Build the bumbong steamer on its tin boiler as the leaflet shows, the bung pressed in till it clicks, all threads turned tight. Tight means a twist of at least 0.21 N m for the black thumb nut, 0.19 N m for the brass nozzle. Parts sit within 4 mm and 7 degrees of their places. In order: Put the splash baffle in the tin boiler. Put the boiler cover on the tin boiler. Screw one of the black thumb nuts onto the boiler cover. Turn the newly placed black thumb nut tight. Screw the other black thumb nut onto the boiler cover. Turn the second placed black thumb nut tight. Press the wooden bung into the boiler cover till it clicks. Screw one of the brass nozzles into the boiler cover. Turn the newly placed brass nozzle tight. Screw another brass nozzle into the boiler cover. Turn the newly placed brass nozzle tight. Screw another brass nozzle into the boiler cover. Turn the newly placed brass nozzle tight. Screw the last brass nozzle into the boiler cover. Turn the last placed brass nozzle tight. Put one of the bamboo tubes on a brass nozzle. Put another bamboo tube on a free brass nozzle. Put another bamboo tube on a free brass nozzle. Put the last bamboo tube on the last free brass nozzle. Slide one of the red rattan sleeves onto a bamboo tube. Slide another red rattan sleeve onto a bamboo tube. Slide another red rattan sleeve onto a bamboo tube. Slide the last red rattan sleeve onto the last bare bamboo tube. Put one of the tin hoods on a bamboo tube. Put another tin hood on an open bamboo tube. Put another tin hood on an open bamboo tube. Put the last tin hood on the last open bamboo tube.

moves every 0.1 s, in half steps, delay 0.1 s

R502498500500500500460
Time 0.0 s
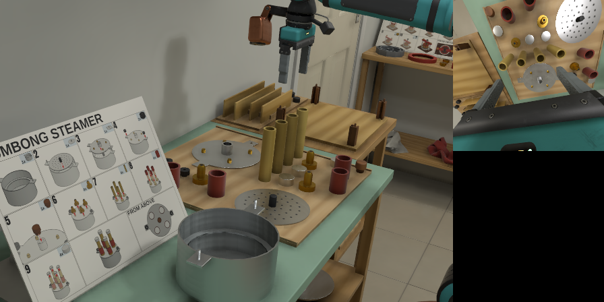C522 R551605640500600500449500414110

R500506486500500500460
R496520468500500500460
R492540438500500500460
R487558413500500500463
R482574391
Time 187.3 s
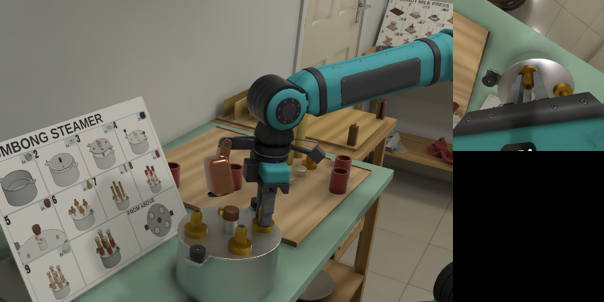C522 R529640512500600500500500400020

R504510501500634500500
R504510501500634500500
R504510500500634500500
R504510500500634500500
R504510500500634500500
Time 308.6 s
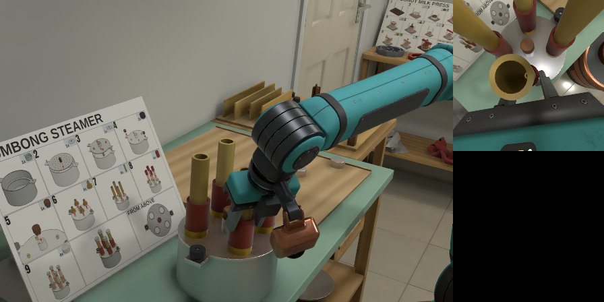C522 R518630492480588543591500542042

hold
hold
hold
R504494500
R504472500
R504446500
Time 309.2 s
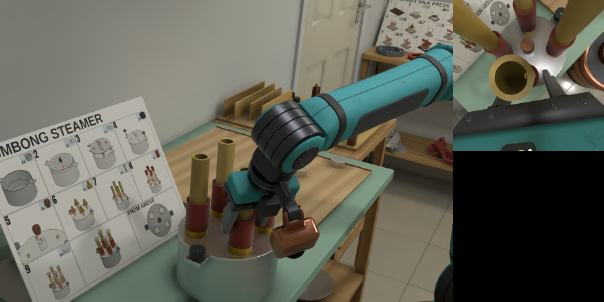C522 R518630492481588543591500542057

R502410502
R502390502
R502386502
R504396503500500500497
R506414513
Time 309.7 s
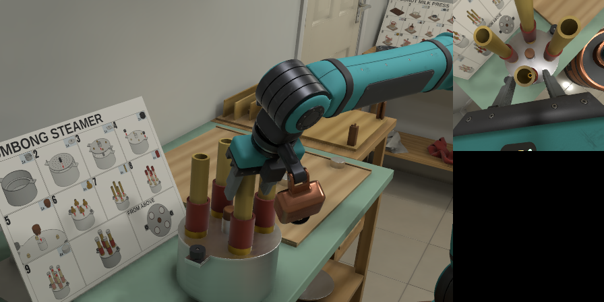C522 R518610492481588542591500542056

R510432531498500500500
R518452566496502499500
R529466601494500497500
R537480632491500495500
R540494646489500495500
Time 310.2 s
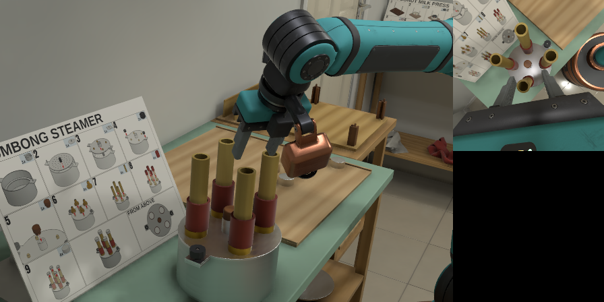C522 R521598504482590540591500542054

R543508650487500496500
R543518650485500494500
R543532648485500494500
R540544646485502492500
R540558640485502492500
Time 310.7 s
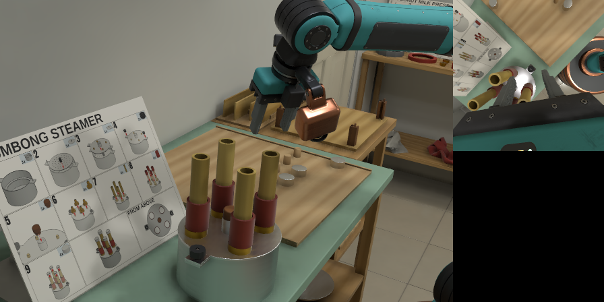C522 R530602537486594530591500542054

R539566636483500492500
R539574632483500492500
R538578630483500494500
R536582628485500494500
R536582628485500494500
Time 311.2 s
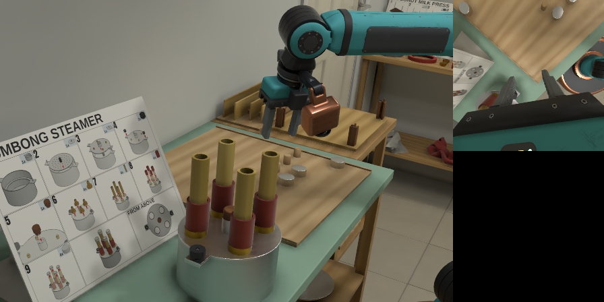C522 R538619567492598517591500542054

R536584628485500492500
R536584628487500492500
R534584629487500494500
R534582625489500495500
R533580615491502495500
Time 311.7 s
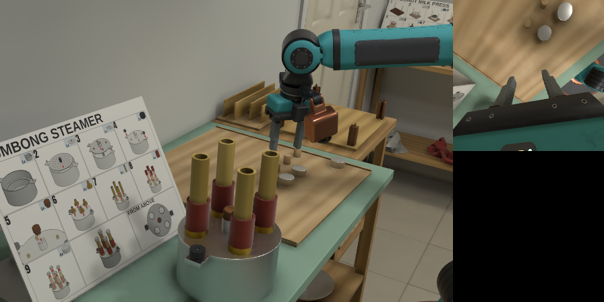C522 R546638595497600505591501542054

R529576599493502495500
R520572576
R515568553498500498500
R507556527
R505544509
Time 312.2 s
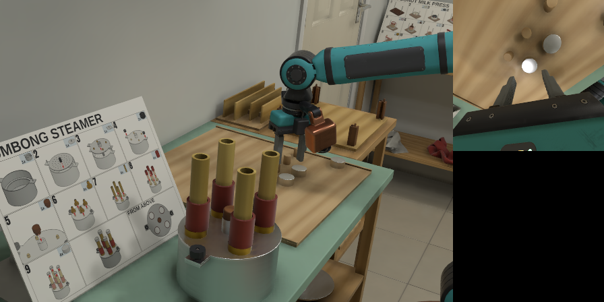C522 R551654614499600500591501541054

R500522502
hold
R500500500
hold
hold
hold
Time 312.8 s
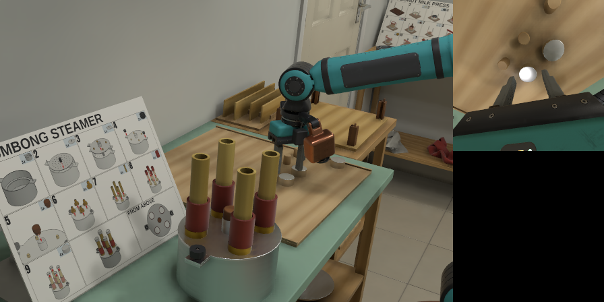C522 R551659614500600500591500541054

hold
R500498498
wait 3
R501516496
R501532494
R501536496500500498500
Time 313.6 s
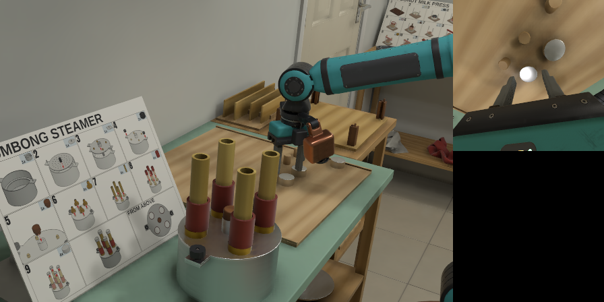C522 R551660614499600500591501541054

R502524498
R502512500
R502506500500500500460
R502502500500500500460
R502498500500500500460
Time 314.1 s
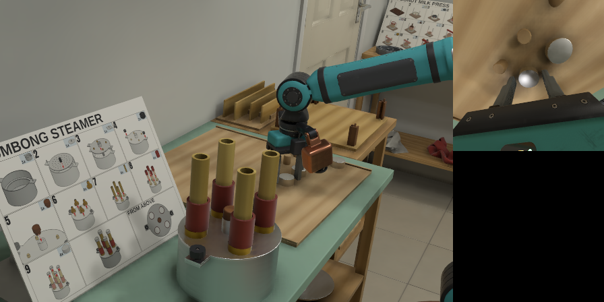C522 R551665613500600500591500541039

R502498500500500500490
R502494498500500500490
R499474494500500502490
R496446484
R491416459
R483398430
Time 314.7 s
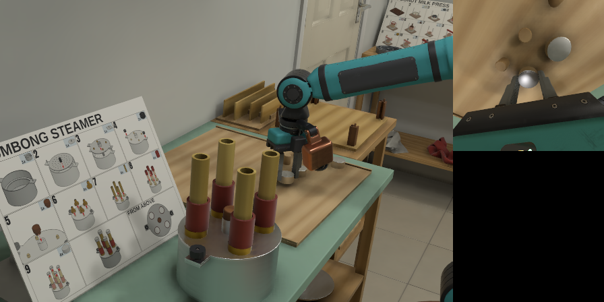C522 R550660612500600500591500541039

R476390402
R472390389
R469392381
R469390379498502498500
R468390377
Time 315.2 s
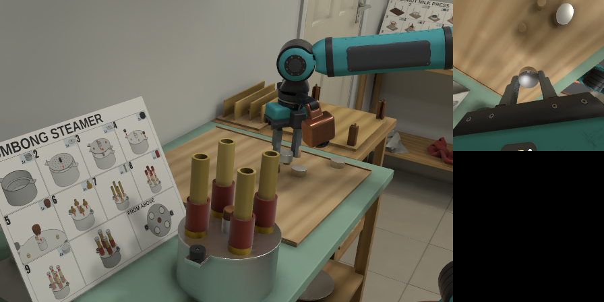C522 R544636590500600501591500541039

R468392377
R468392377
R468392377
R468392377
R468396373498502500500
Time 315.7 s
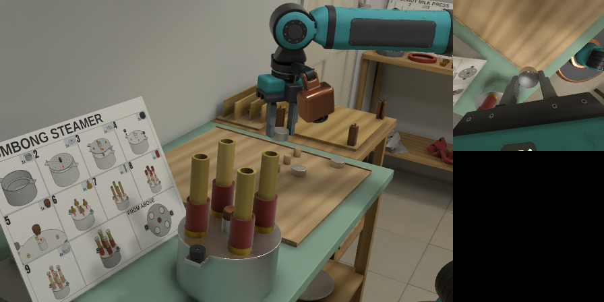C522 R537613563500600501591499540039

R467404369
R467416363
R464432355
R461448350
R460466344498502500500
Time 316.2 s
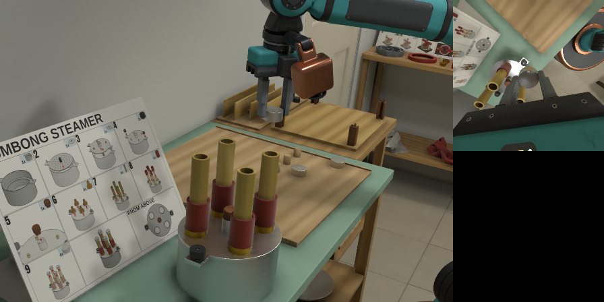C522 R529594533500600500592499539039

R460482344
R463496351
R467506367
R472518391
R479526416
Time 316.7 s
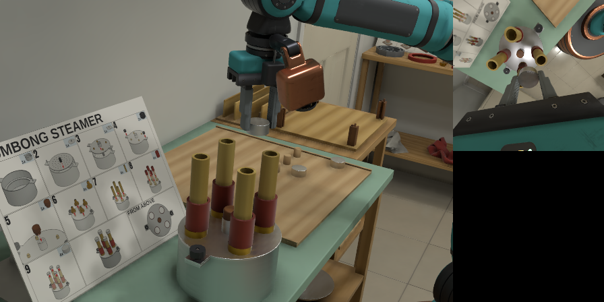C522 R520591501501600500592499539039

R487534447
R497534476
R501522494
hold
R502500500
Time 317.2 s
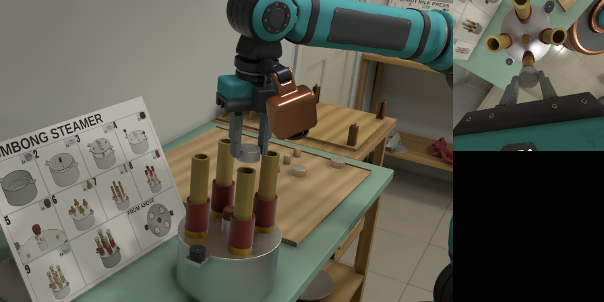C522 R518598492500600500592500539039

hold
hold
hold
hold
R504496501
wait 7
R504508501
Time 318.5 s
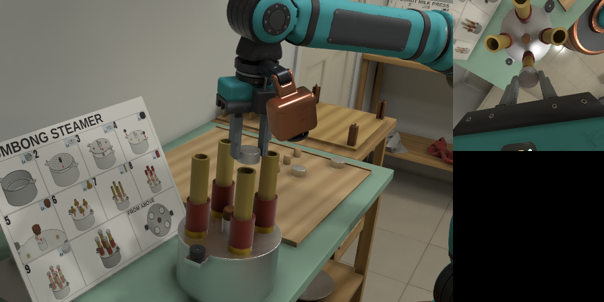C522 R518598492500600500592500539039

R504518500500500502500
R504524500
R504520500
R504516501
R502512502
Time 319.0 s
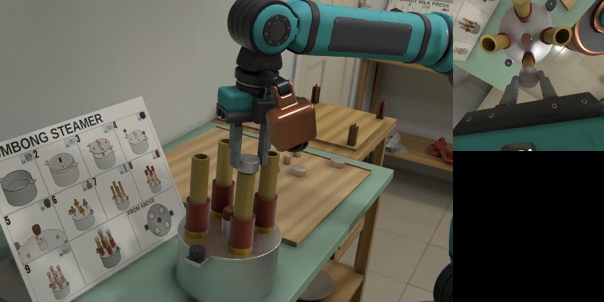C522 R518603492500600500592500539039

R502512500
R502516500
R504516500
R504514501
hold
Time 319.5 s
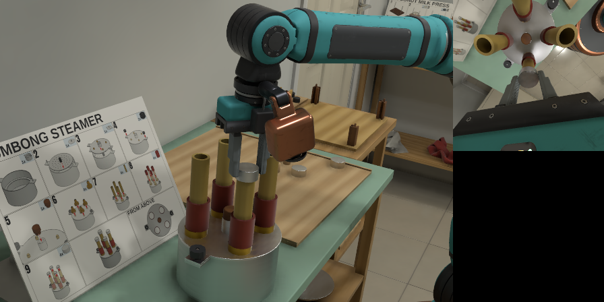C522 R518607492500600500592500539039

R502502502
hold
hold
R502500500500500500515
hold
hold
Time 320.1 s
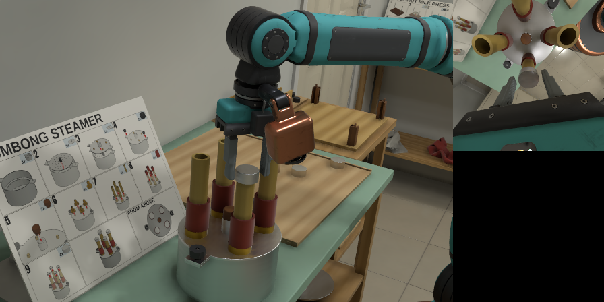C522 R518608492500600500592500539054

R504496501
R504486501
R504468503
R508452515
R515448536
R525458571
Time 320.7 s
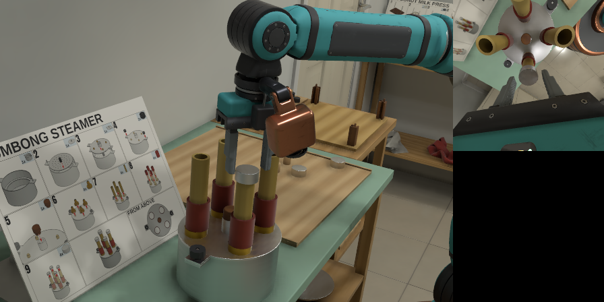C522 R518602493500600500592500539054

R533470605
R541484632
R546494643
R549504647
R549514647
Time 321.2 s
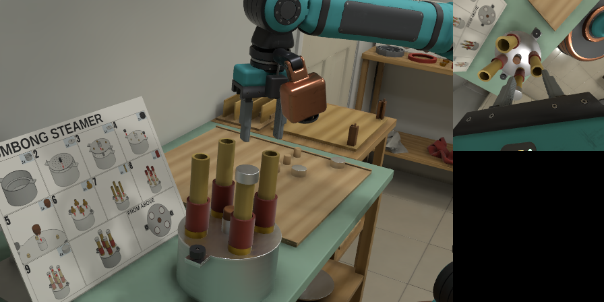C522 R526598518500600499592500539054

R548526645
R546536643
R546548641
R543556638
R543564636
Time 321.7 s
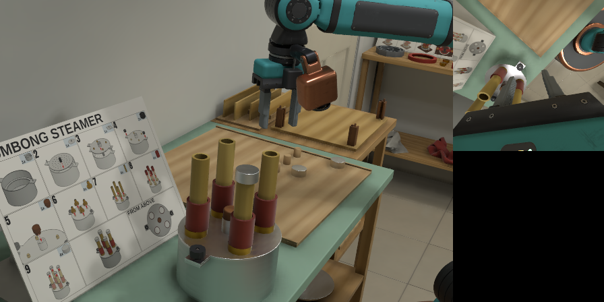C522 R536606550500600499592501539054

R543568634
R543572632
R543572632
R541572632
R541572632
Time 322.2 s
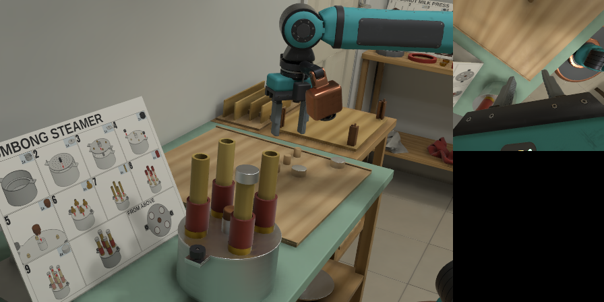C522 R545621579500600499592501539054

R541574632
R543574632
R542574630
R540572628
R537572620
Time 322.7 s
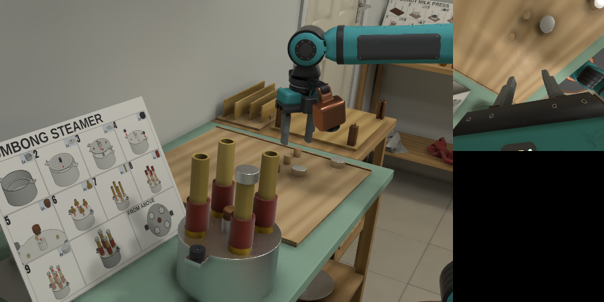C522 R554638607500600499592501539054

R534570609
R527568587
R520566562
R513560537
R506548517
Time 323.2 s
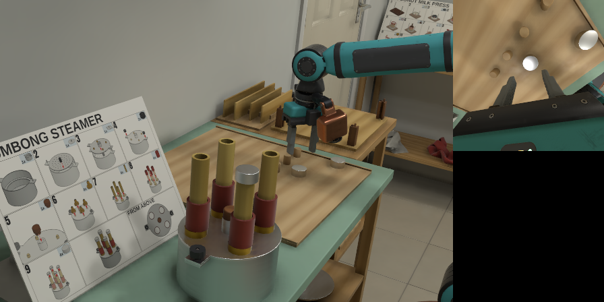C522 R560653628500600499592501539054

R503532506
hold
hold
hold
hold
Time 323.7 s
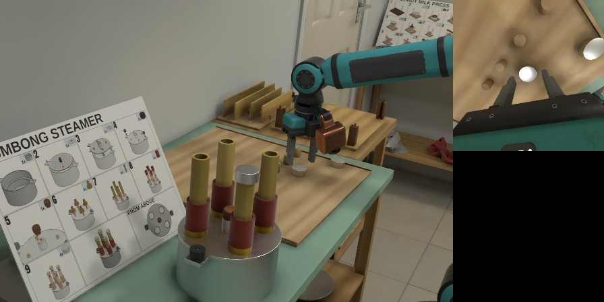C522 R561659629500600500592500539054

hold
R500498498
R500500498
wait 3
R501516496
R501532494
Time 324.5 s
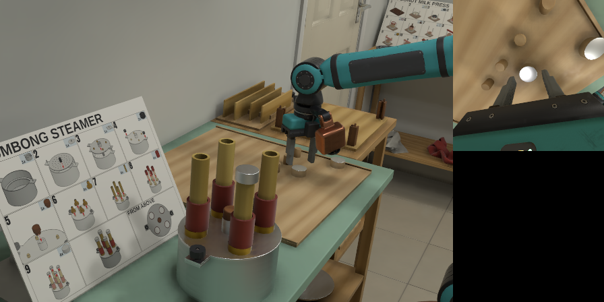C522 R561660629500600500592500539054

R501536494
R501524496
R502510498
R502504500502500500460
R502500500502500500460
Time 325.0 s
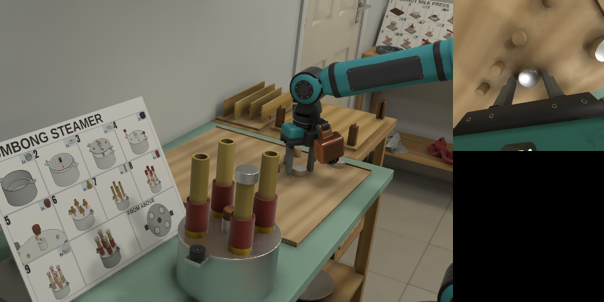C522 R561665628500600500592500539053

R502500500500500500460
R502498498500500500490
R502494498500500500490
R499474494500500500490
R494450487
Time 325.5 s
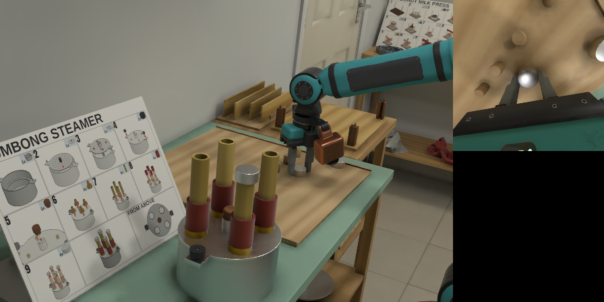C522 R561664628500600500592500539038

R481422462
R467406434
R454400405
R448400392500498500500
R445402384
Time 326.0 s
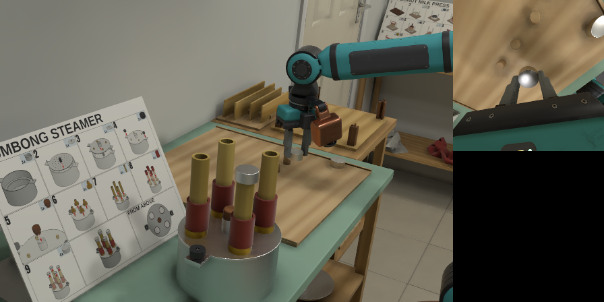C522 R553645613500600501592499539038

R443402382
R443402380498498502500
R443402380
R443404382498496500500
R443404382498496500500
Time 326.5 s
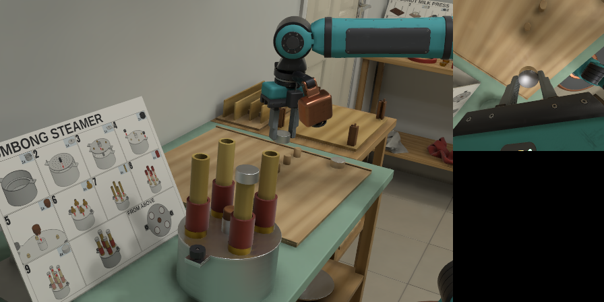C522 R540624587500600501592500540038

R441404382
R443404380
R443404380498498500500
R440410378498496500500
R438418375
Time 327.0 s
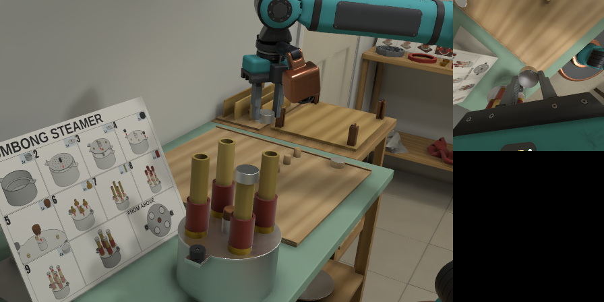C522 R527603561500600501591499542038

R435430369
R435442363
R432456359498498500500
R432472359
R432486359498496502500
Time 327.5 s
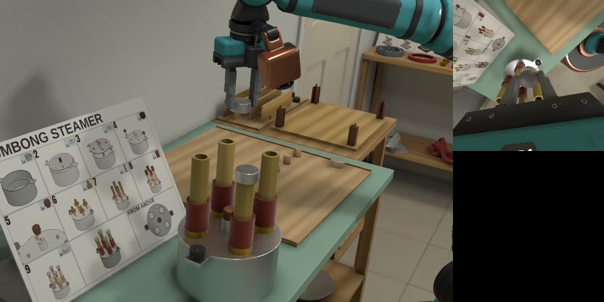C522 R512591531500600501590499543038

R437498369
R443506380
R454518403
R465528426
R478532454
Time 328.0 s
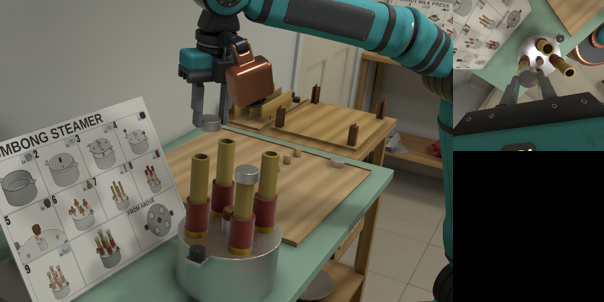C522 R499594507500600501590500544038

R491530479
R499520494
hold
R502500500
hold
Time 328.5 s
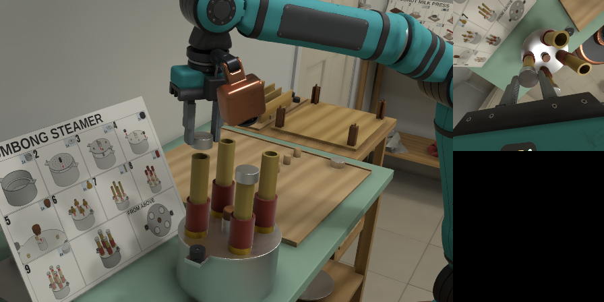C522 R498598504500600500590500544038

hold
hold
hold
R504496501
R504496503
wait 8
R504508500
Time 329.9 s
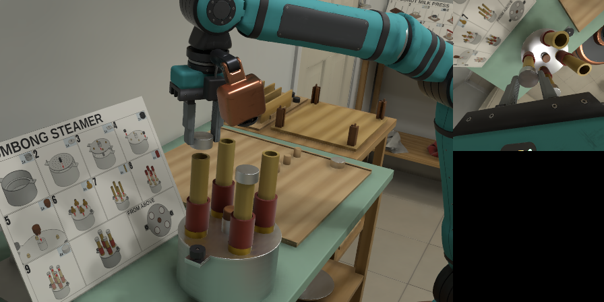C522 R498598504500600500590500544038

R506518497
R506524497
R504520500
R504516501
R502512502
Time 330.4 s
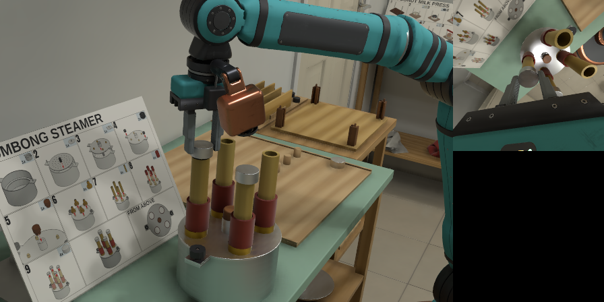C522 R498603504500600500590500544038

R504512500
R504516500
R504518500
R502514502
R502506502
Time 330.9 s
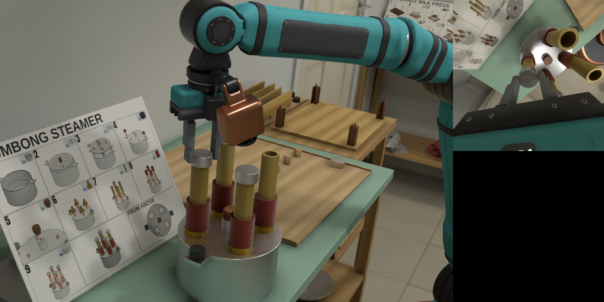C522 R498607504500600500590500544038

hold
hold
R502500500500500500516
hold
hold
hold
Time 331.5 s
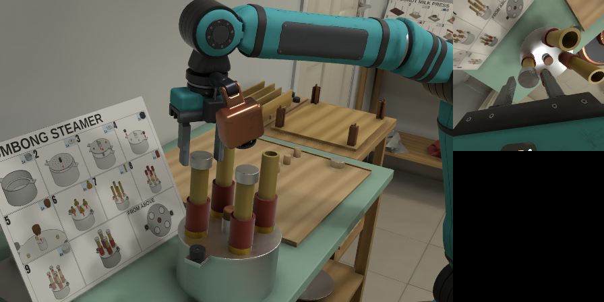C522 R498608504500600500590500544054

R504492501
R504476501
R507458507
R519448526500502500500
R535452552500506500500
R557464588500510500500
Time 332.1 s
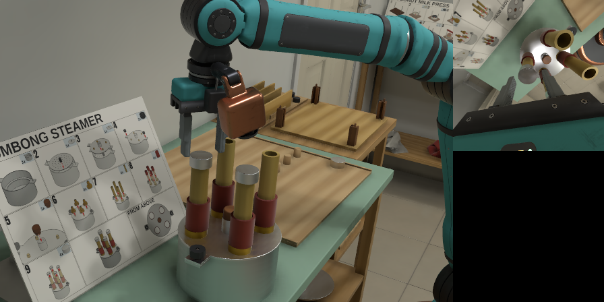C522 R500601506500600500590500544054

R573478614500514500500
R585490630500516500500
R588500636500518500500
R588510636502520500500
R588520636502520500500
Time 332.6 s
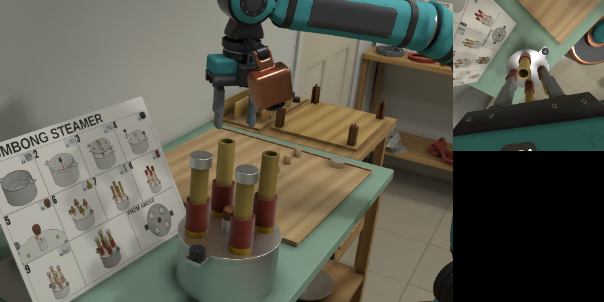C522 R516598532500600499594500533054

R587530634502522500500
R585538634500524500500
R585546632502524500500
R583552631502526500500
R583558629502526500500
